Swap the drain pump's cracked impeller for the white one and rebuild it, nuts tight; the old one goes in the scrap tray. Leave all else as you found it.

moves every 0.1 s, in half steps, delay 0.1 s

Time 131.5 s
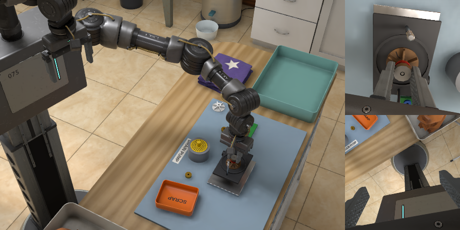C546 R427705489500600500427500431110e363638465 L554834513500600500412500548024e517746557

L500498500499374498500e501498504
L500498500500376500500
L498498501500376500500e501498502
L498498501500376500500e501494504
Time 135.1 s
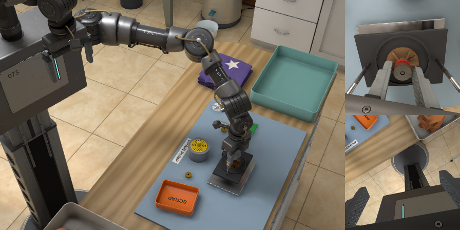C546 R427705489500600500427500431110e363638465 L554834513500600500579500562032e519732554

L498500501500624500500e501502502
L500498500500624500500e500500500
L500500500500624500500
L500500500500608500486
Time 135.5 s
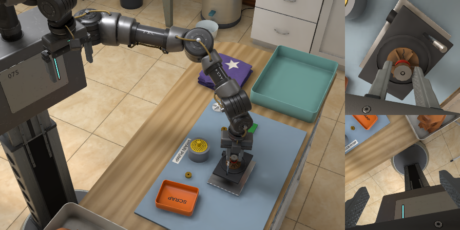C546 R427705489500600500427500431110e363638465 L554834513500600500598500478032e519732554

L500498500500526500500
L500498500500434500500
L499500498500386500500
L500498500500376500500
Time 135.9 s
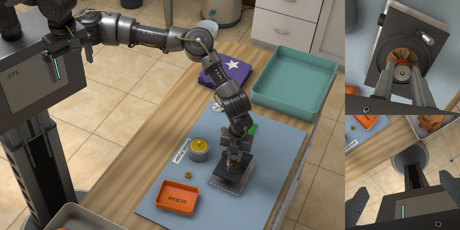C546 R427705489500600500427500431110e363638465 L554834513500600500599500488025e519733554

L500498500500374500500
L500498500500376500490
L499498498500376500500
L500498500500376500500
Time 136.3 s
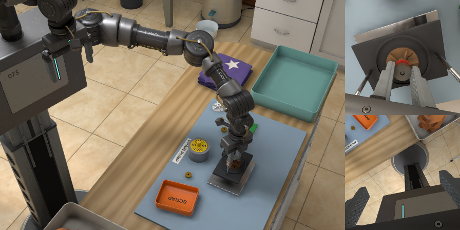C546 R427705489500600500427500431110e363638465 L554834513500600500571500571025e519738556

L500498500499376498500
L500498500499376498500
L500498500500376500500
L500498500500376500500e498508501
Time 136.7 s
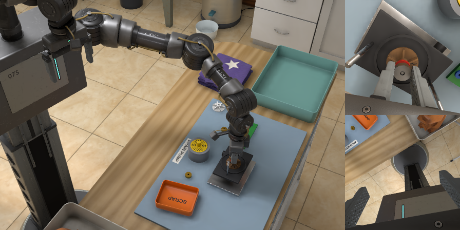C546 R427705489500600500427500431110e363638465 L554834513500600500490500600025e518742557

L500498500500376500500e499502498
L500498500500376500500e500498500
L500498500500376500500e499498503
L500498500500374500500e500498500
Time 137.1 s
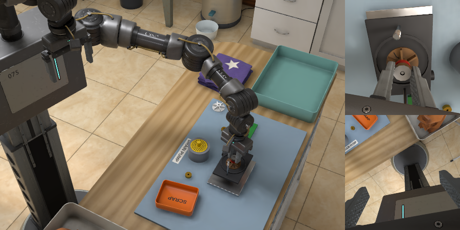C546 R427705489500600500427500431110e363638465 L554834513500600500423500564025e518742557

L500498500500376500500
L500498500500376500500e499500503
L500498500500376500500e500498500
L500498500500376500500e500496500
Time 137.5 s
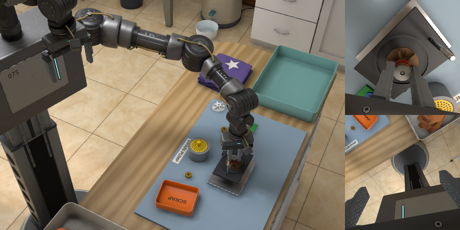C546 R427705489500600500427500431110e363638465 L554834513500600500402500480025e518743557

L498498501500376500500e501494504
L498498501500376500500
L498498501500374500500e502502499
L498498501500374500500
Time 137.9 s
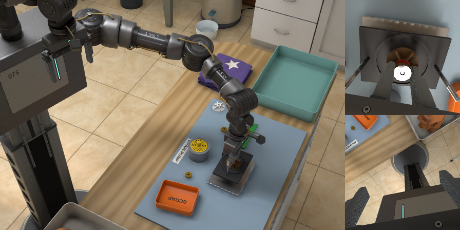C546 R428705489500600500427500431110e363638465 L554833513500600500454500411025e518743557

L498498501500376500500
L498498501500384500500
L498498501500424500500
hold
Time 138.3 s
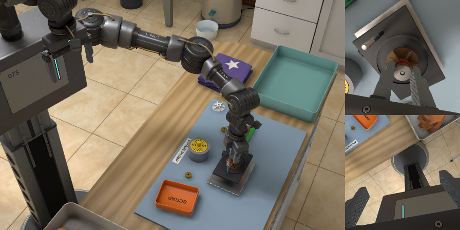C546 R428705489500600500427500431110e363638465 L554833513500600500535500406025e518745557

hold
L498498501500500500500
hold
L497498499500524500510
L497498499500570500508
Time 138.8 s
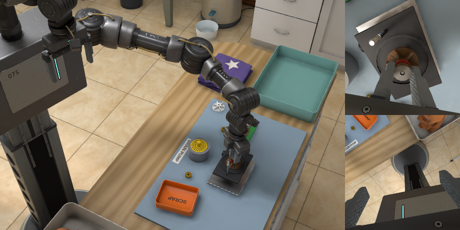C546 R428705489500600500427500431110e363638465 L554833513500600500539500408025e518746558

L497498499500604500500e505482494
L498498501500616500500
L498498501500616500500
L498498501500616500500
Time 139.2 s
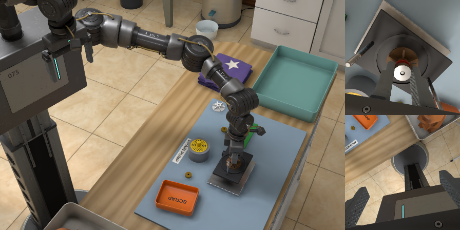C546 R427705489500600500427500431110e363638465 L554833513500600500478500402025e518743557

L498498501500616500500e505478494
L500498500500616500500
L500500500500616500500
L500500500500616500500
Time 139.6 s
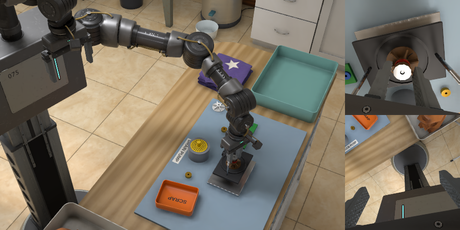C546 R427705490500600500427500431110e363638465 L554833513500600500413500450033e519739556

L500498500499616498500
L500498500499618498500e504474493
L500500500500616500500
L500500500502614499500
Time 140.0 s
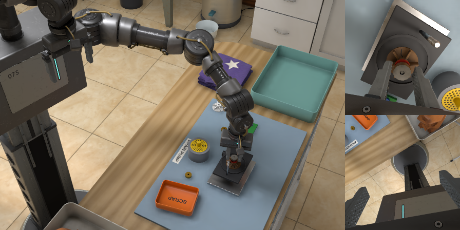C546 R427705489500600500427500431110e363638465 L554833513500600500405500532033e519735556

L500500500500614500500
L499498498500616500500e500496500
L500498500500616500500
L501500502500616500500e500498500
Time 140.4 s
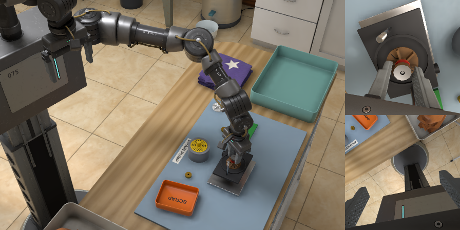C546 R427705489500600500427500431110e363638464 L554833513500600500459500591033e519732554

L500500500500618500500e498500501
L500500500500616500500e499504502
L500500500500616500500
L498500501500616500500e501498502
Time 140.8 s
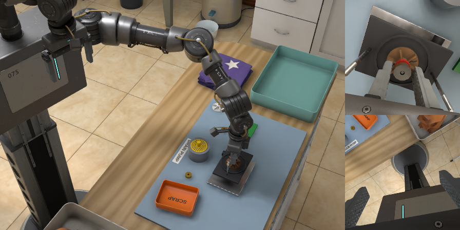C546 R427705490500600500427500431110e363638465 L554833513500600500541500591033e519732554

L498498499500616500500e499502504
L500498500500616500500e499506504
L500500500500616500500
L500500500500616500500e501498497
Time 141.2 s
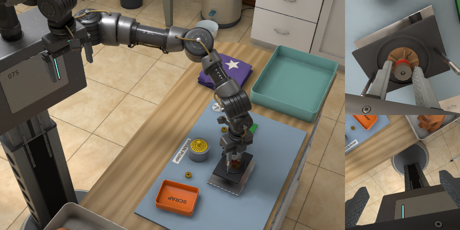C546 R427705489500600500427500431110e363638465 L554833513500600500595500531033e519732554

L499500498500618500500e500502500
L500500500500616500500
L500500500500564500486
L500498500500472500500
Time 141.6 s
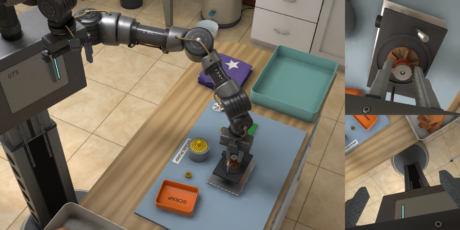C546 R427705489500600500427500431110e363638465 L554833513500600500587500450033e519731554

L500498500500404500500
L501500502500380500500
L500500500500376500500
L498500501500374500500
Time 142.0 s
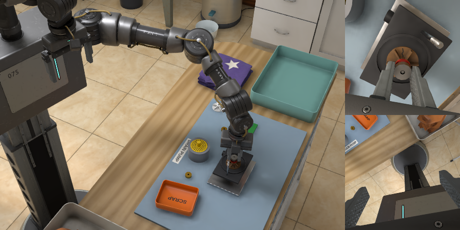C546 R427705489500600500427500431110e363638465 L554833513500600500600500494025e519734554

L498500501500376500500
L498500501500376500490
L498500501500376500500
L498500501500376500500
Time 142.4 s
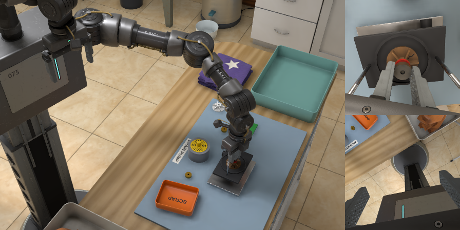C546 R428705489500600500427500431110e363638465 L554833513500600500567500574025e519739556

L498500501500376500500
L498500501500374500500e497510505
L498500501500376500500e499500504
L498500499500378500500
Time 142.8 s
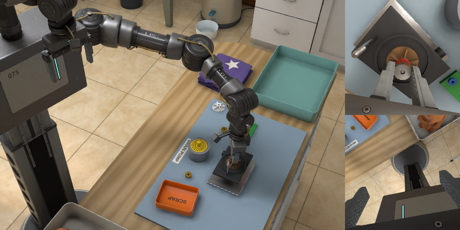C546 R427705489500600500427500431110e363638465 L554833513500600500484500599025e518742557

L498500499500376500500e500500500
L497500499500376500500
L498500499500376500500e500498500
L498500499500374500500e501496502
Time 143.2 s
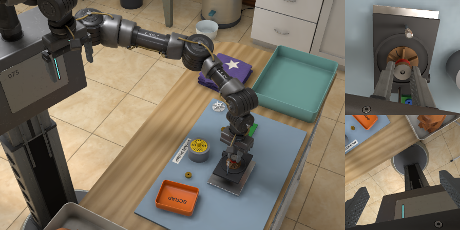C546 R427705490500600500427500431110e363638465 L554833513500600500414500550025e518742557

L499500498500376500500e500494500
L499500498500374500500
L499500498500374500500e500500500
L499500498500376500500
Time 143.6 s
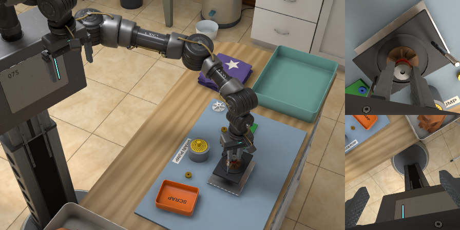C546 R427705490500600500427500431110e363638465 L554833514500600500407500464025e518742557

L499500498500376500500e500498500
L500500500500376500500
L500500500500376500500
L500500500500374500500
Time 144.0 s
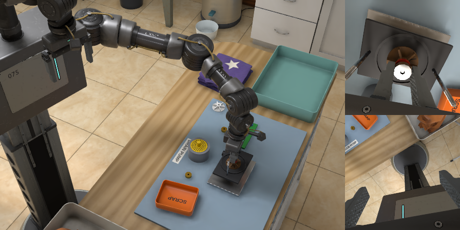C546 R427705490500600500427500431110e363638465 L554833513500600500469500405025e518743557

L500500500500402500500
L500500500500450500500
hold
hold
